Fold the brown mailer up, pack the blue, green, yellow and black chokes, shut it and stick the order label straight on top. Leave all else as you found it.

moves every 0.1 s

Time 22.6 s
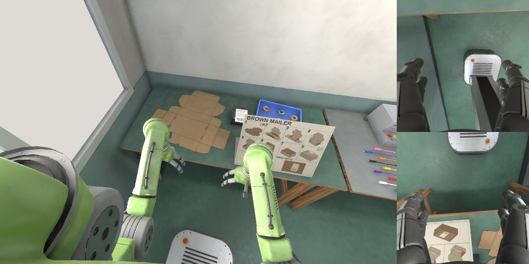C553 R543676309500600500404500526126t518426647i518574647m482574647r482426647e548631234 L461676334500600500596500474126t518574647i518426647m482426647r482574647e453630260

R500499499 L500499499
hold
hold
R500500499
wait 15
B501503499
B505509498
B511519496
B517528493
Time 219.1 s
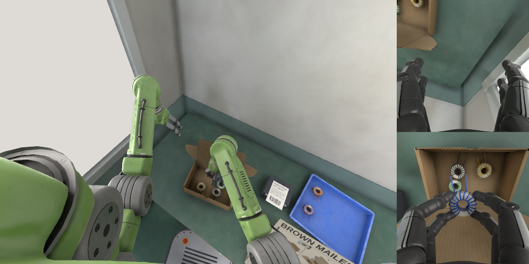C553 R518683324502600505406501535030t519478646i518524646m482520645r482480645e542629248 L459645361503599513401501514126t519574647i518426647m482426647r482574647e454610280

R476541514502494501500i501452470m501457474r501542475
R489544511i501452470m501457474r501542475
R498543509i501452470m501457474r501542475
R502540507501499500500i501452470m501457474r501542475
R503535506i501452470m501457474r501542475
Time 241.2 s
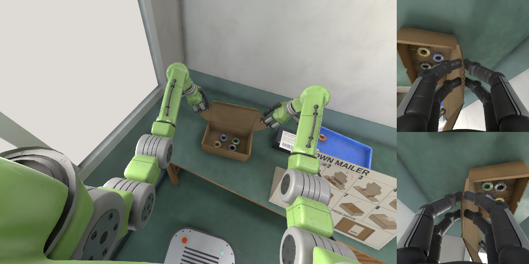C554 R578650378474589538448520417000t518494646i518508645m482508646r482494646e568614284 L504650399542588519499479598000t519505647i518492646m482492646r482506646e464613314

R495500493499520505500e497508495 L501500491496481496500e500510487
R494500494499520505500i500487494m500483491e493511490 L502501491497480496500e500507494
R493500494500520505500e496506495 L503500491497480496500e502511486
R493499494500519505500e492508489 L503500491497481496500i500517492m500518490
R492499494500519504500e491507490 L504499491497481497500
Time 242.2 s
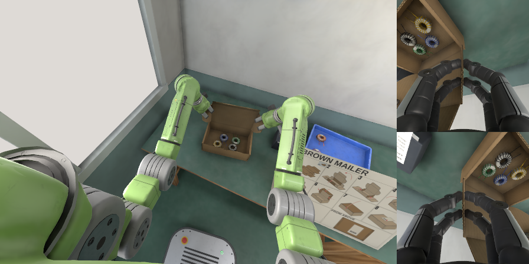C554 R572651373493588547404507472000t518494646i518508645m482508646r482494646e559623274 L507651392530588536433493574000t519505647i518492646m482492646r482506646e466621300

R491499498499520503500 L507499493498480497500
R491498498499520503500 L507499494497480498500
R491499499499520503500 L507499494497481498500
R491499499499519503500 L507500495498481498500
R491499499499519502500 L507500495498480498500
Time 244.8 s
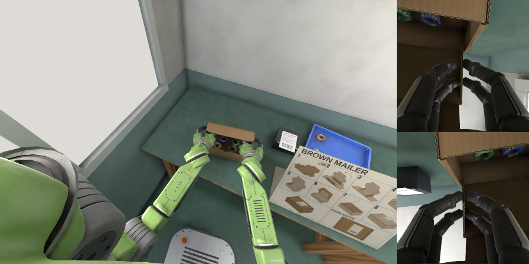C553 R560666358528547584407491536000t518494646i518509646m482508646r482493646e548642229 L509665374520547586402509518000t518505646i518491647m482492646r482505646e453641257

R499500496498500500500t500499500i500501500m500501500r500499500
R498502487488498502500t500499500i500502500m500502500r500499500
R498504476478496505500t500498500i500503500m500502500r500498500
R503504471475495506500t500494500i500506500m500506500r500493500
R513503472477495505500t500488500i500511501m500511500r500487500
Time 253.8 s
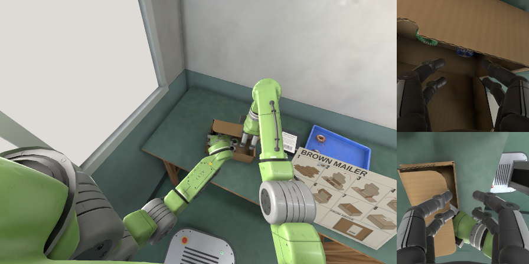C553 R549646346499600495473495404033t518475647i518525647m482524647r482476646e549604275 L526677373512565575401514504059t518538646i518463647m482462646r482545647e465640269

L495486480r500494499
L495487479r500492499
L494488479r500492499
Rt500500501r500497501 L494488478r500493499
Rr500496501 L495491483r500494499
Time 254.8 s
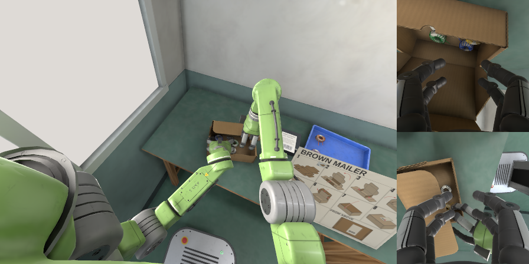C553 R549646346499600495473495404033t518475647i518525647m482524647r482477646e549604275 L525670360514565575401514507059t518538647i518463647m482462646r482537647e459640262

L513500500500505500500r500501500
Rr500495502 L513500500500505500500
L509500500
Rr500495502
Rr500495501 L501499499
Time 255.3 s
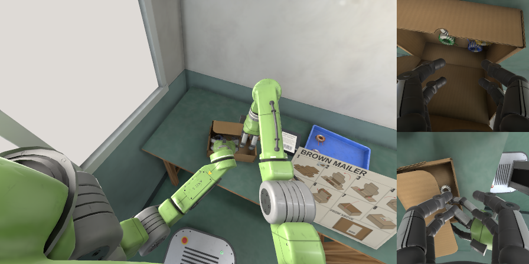C553 R549646346499600495473495404033t518475647i518525647m482524647r482476647e549604275 L530670361518565574402514513059t518538647i518463647m482462646r482537647e461640264

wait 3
L500500500
hold
L500500500
Rr500496500 L500500500
hold
hold
R500492500e500491501 L495499491t500497500i500503500m500503500r500497500e500501500
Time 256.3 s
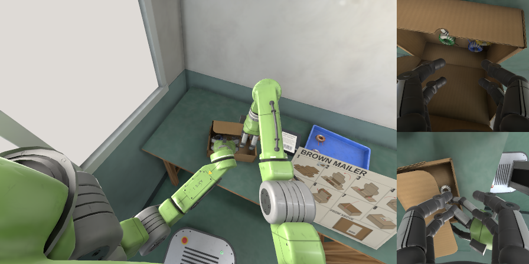C553 R549646346499600495473495404033t518475647i518525647m482524647r482475646e549604275 L530670360518565574402514512059t518538647i518463647m482462646r482537647e461640264

R500485499t500502500i500498500m500498500r500500501e500492501 L491498483t500491500i500508500m500508500r500492500e488501489
R499482494503499500500t500504499i500495499m500495499r500503500 L489498478t500488500i500512500m500512500r500488500
R497485488505498499500t500508498i500489497m500489497r500511498e499494482 L488497480500501501500t500488500i500512500m500512500r500488500e491501492
R496492479509496498500t500501500i500499500m500499500r500502500 L485494484499501502500t500498500i500502500m500502500r500498500
R497501475511495497500m500503501e498526463 L480492489498501503500t500489497i500514496m500514496r500485496e492500495
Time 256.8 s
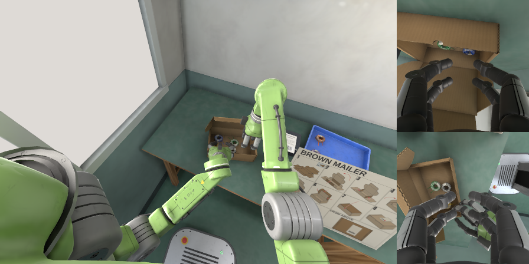C553 R548640340501600505477505403022t518480646i518519646m482518646r482480646e548602267 L524668351518566573402512513035t518525647i518474647m482474646r482526647e454641258

R500517483511495497500e499540470 L478490494497500504500t500497500i500502500m500502500r500498500e492495493
R503531496510495498500e500540480 L477489497497500505500t500497500i500503500m500504500r500497500e495492495
R505539506509495498500t500499500 L479485500497501506500t500493498i500510497m500510498r500490497
R505541509507496498500i500501500 L481482502496501506500t500482493i500526489m500525490r500474489
R504538511506498499500 L487476505497500505500t500502501i500498501m500498501r500502501
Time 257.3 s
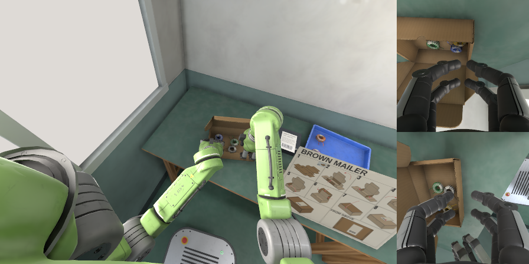C553 R550656341503598521485521403028t518478647i518522647m482522647r482477647e548621256 L513660351513572568401504514000t518509642i518494640m482493641r482506641e452637256

R503536512504499499500 L493472507498500504500
R503534513 L498469508498500503500
R502531513 L499471508498500503500m500494502
R501519508501500500500 L500482505
R500507502 L500493502
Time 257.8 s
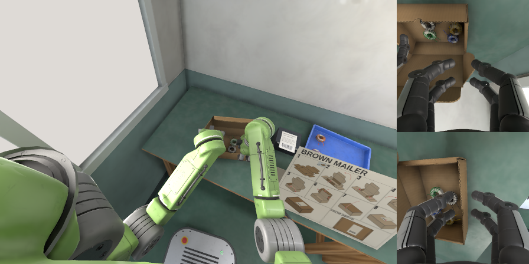C553 R551671347504597523486524404029t518477647i518522647m482522647r482477647e548627257 L511647354510574566401500515026t518521647i518479646m482479647r482521646e458634262

hold
hold
hold
hold
R500499499
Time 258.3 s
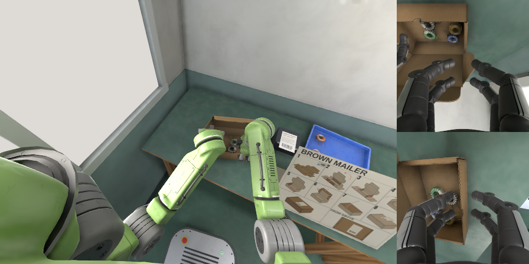C553 R551671347504597524486524404029t518477647i518522647m482522647r482477647e548628257 L511647355510574566401500515026t518521647i518479646m482479647r482521646e458634262

hold
hold
hold
R501503503500499500500 L488498507502507502500
R502508508 L477497516504515505500
R502512509500498500500 L471496520504518506500
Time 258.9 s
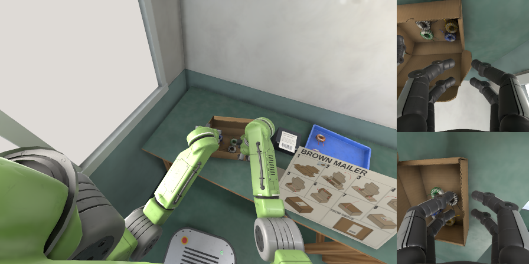C553 R551672348504597524487524404029t518477647i518522647m482522647r482477647e548628259 L508647357512573567402497521026t518521647i518479646m482479647r482521646e456634261

R501515506 L472496521504518505500
R501516503 L474496520505518505500
R500517501 L477495520505517506500
R500518499 L480495520505517506500
R500517499t500503500i500497500m500497500r500503500 L483496520505518506500
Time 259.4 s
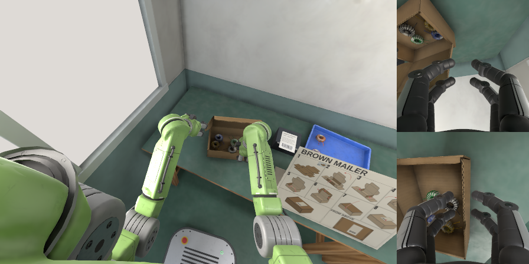C553 R552681351503597523488524404029t518477647i518522647m482522647r482477647e549630259 L495645369529570565417484553026t518521647i518479646m482479647r482521646e455635263

R500511499t500505500i500495500m500495500r500505500 L484496520504518506500
R499503500t500505500m500495500r500505500 L485496518504517506500
R491500502501502500500t500505500i500495500m500494500r500505500 L490497511503511503500
R483499504500504500500t500505500i500495500m500494500r500505500
R480499505500505500500t500505500i500495500m500494500r500505500
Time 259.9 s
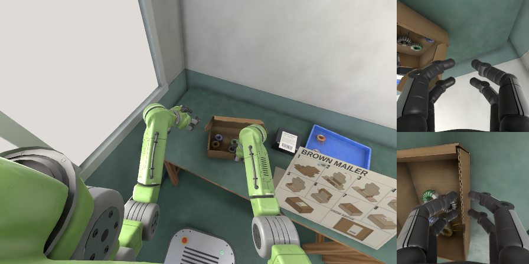C553 R549685351504597524486524404017t518484647i518517647m482516647r482483647e548630260 L489644377539569561433475570026t518521647i518479646m482479647r482521646e455634269

R480498505500504500500t500505500i500495500m500494500r500505500
R479499505500504501500t500505500i500495500m500499499r500505500
R479499506500505501500t500505500i500495500r500505500
R479500506501505500500t500505500i500495500r500506500
R480499506501505500500t500505500i500499500r500506500
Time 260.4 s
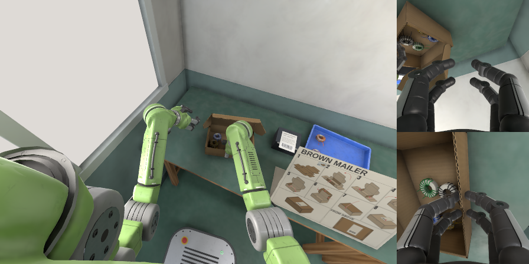C553 R537684355506597523477524406002t518492647i518510647m482513646r482491647e544629264 L489644377539569561433475570026t518521647i518479646m482479647r482521646e455635269

R487499503t500505497i500491496m500492497r500508496
Rt500509496i500486494m500487495r500512494
Rt500502499i500495498m500496499r500502499 L500499499
R501498499t500498501i500501501m500503501r500496502
R501498499500500500500t500497500i500502500m500505501r500496501
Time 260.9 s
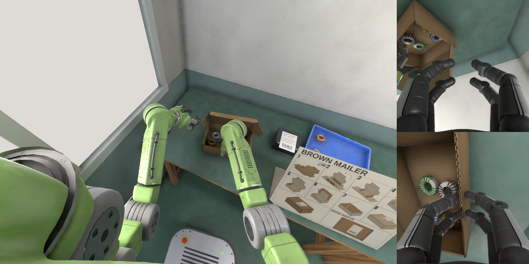C553 R534684356506597523475524406001t518493647i518510647m482511646r482494647e543628265 L489644377539569562433475570026t518521647i518479646m482479647r482521646e455635269

R501496499t500497500i500503500m500505500r500495500
R500486499t500497500i500503500m500505500r500496500
R501473499t500493500i500506500m500506500r500492500
R504466496502503502500t500488500i500510500m500511501r500489500
R508466492505507505500i500508500m500508501
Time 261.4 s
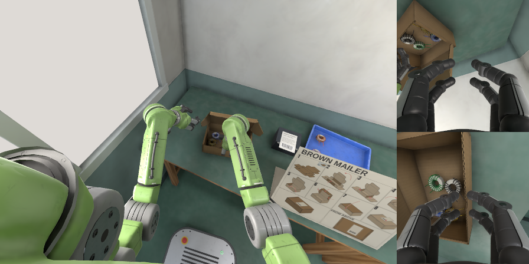C553 R535675356506597524473525407016t518484647i518516647m482520646r482485647e543626265 L489644377539569561433475570026t518521647i518479646m482479647r482521646e455635269

R511472487507510507500t500494500m500504500
R513477485508512509500m500499500
R515480484509513509500m500497500
R515481485509513509500
R515482486509513510500
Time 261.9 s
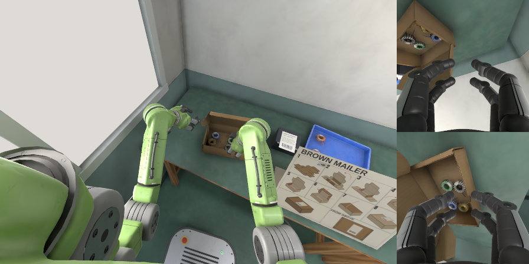C553 R541663350499593537452532418027t518479647i518521647m482523647r482479647e547628252 L489644377539569561433475570026t518521647i518479646m482479647r482521646e455635270

R515481489510513510500
R517482495510513509500
R518483500509513509500
R520484506509513509500
R521485511509513509500
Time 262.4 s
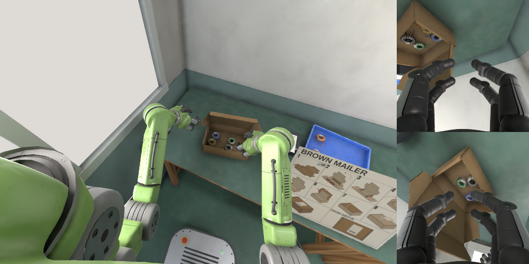C553 R549653348494584554429534438027t518479647i518521647m482522647r482479647e549629242 L489644377539569562433475570026t518521647i518479646m482479647r482521646e455635270

R521485513510513509500
R521484513510513509500
R521485513510513509500
R520486512509513509500
R513490507506508506500
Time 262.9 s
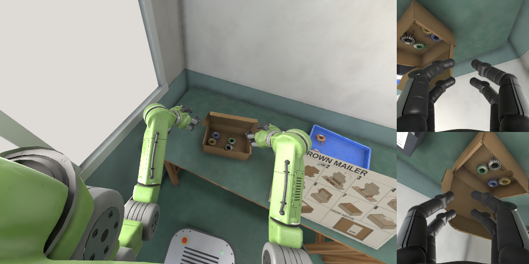C553 R562645356495571570410528466027t518479647i518521647m482522647r482479647e551630243 L489644377539569562433475570026t518521647i518479646m482479647r482521646e455635270

hold
hold
hold
hold
R506501501499499499500 L508501499499499501500
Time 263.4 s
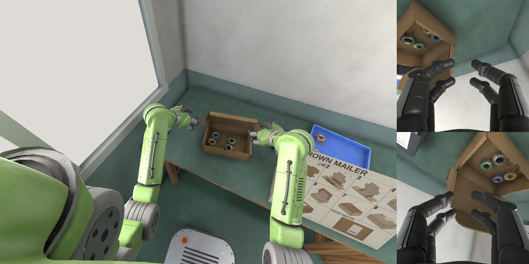C553 R563644357496570571409527468027t518479647i518521647m482522647r482479647e551630243 L489644377539569562433475570026t518521647i518479646m482479647r482521646e455635270

R513502503498498499500 L516503498498498502500
R516503504497498499500 L520503498498497502500
R516503504497498499500 L519503498498497502500
R516503503497498498500 L519502498498498502500
R514503503497498498500 L518503499498498501500
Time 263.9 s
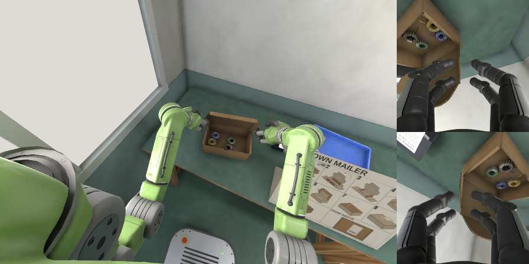C553 R570646359494573568411527463027t518479647i518521647m482522647r482479647e553629248 L498646376533572560430475568026t518521647i518479646m482479647r482521646e457634272

R508505505 L513506502
R502509508 L507509505499500500500
R499513511 L505512509
R498515514 L506515512
R498518515 L508518514
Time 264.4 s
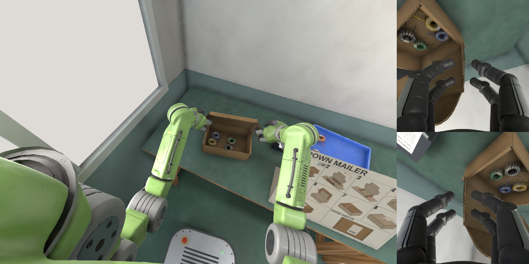C553 R572652365494575566411527462027t518479647i518521647m482522647r482479647e555629253 L504652381532574559430477567026t518521647i518479646m482479647r482521646e460634275

R498517515 L507517514
R499511509 L504511508
hold
hold
Rt500504500i500496500m500497500r500503500 Lt500497500i500502500m500503500r500498500
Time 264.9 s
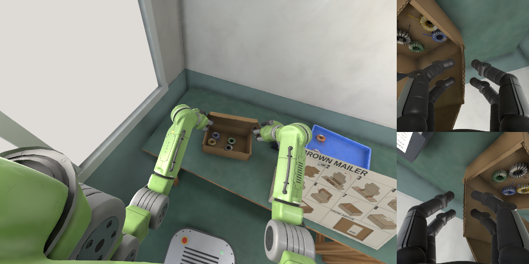C553 R572656368495575566411527462027t518479647i518521647m482521647r482479647e555630255 L505656384532574559430476567026t518521647i518479646m482479647r482521646e460634277

Rt500506500i500493500m500495500r500505500 L500499499t500495500i500504500m500505500r500495500
Rt500506500m500495500r500505500 Lt500495500i500504500m500505500
Rt500506500i500493499m500495500r500505500 Lt500495500i500504500m500505500r500495500
Rt500506500i500493499m500495500r500505500 Lt500495500i500504500m500505500r500495500
Rt500506500i500494500m500495500r500505500 Lt500495500i500504500m500505500r500495500
